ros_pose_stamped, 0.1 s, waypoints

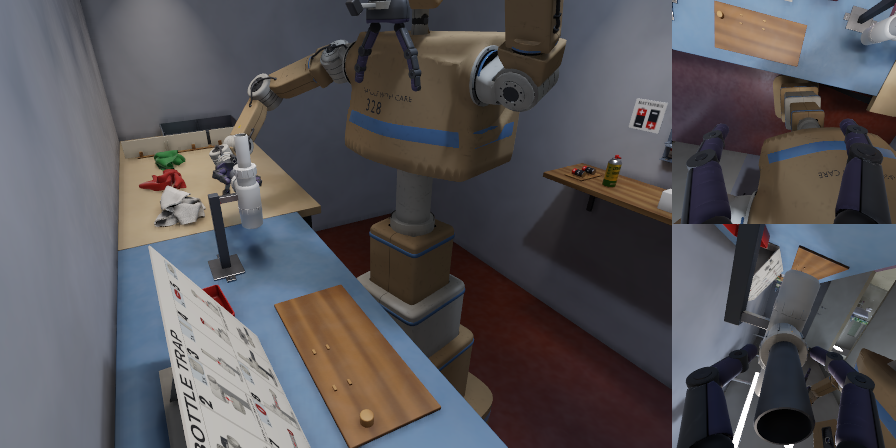R 394 -261 192, 25 97 0, -93 24 -29, 61, tips 0 -39 146, 0 39 147. L 254 125 472, 0 0 -100, 0 -100 0, 126, tips 0 75 146, 0 -74 147. Base. Camera 844 704 592, -55 -70 -46, -77 63 -3
right_pose: {position: {x: 0.3944, y: -0.2607, z: 0.1916}, orientation: {x: -0.511, y: 0.487, z: 0.347, w: 0.617}}
right_gripper: {position: 0.0615}
right_thumb: {thumb_x: 0.0000, thumb_y: -0.0393, thumb_z: 0.1460}
right_index: {index_x: 0.0000, index_y: 0.0388, index_z: 0.1468}
left_pose: {position: {x: 0.2536, y: 0.1253, z: 0.4716}, orientation: {x: -1.000, y: 0.000, z: 0.001, w: 0.000}}
left_gripper: {position: 0.1261}
left_thumb: {thumb_x: 0.0000, thumb_y: 0.0745, thumb_z: 0.1460}
left_index: {index_x: 0.0000, index_y: -0.0740, index_z: 0.1466}
base: {forward: 0.0000, left: 0.0000, turn_left: 0.000}

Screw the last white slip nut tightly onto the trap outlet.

right_pose: {position: {x: 0.3948, y: -0.2610, z: 0.1914}, orientation: {x: -0.619, y: 0.335, z: 0.176, w: 0.688}}
right_gripper: {position: 0.0613}
right_index: {index_x: 0.0000, index_y: 0.0380, index_z: 0.1459}
left_pose: {position: {x: 0.2535, y: 0.1253, z: 0.4715}, orientation: {x: -1.000, y: 0.000, z: 0.001, w: 0.000}}
base: {forward: -0.0002, left: -0.0005, turn_left: 0.000}
